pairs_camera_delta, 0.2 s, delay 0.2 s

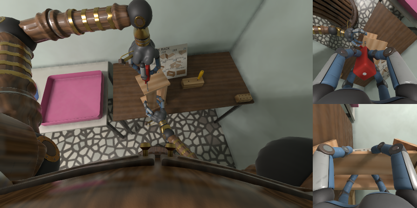R -37 -18 1012, -43 -82 39, 65 -58 -50, 99, tips 0 -62 178, 51 -13 175, -10 56 177, -57 10 177. L -54 -169 680, 0 43 90, -100 -8 3, 35, tips 0 28 178, 27 0 178, 0 -27 178, -27 0 178. Base. Camera 1077, 0 -42 -91

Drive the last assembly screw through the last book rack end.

R: position x=+0 y=+0 z=-1 rotation rx=+0.3 ry=+0.6 rz=-0.1 grip=-15 thumb thumb_x=-1 thumb_y=+33 thumb_z=-11 index index_x=-36 index_y=+37 index_z=-17 middle middle_x=+29 middle_y=-45 middle_z=-21 ring ring_x=+45 ring_y=-34 ring_z=-21 | L: position x=+0 y=+3 z=+4 rotation rx=+0.1 ry=-0.1 rz=+0.0 grip=-15 thumb thumb_x=+0 thumb_y=-32 thumb_z=-20 index index_x=-46 index_y=+2 index_z=-36 middle middle_x=+0 middle_y=+46 middle_z=-34 ring ring_x=+48 ring_y=+0 ring_z=-38 | base forward=+0 left=+0 turn_left=+0.0
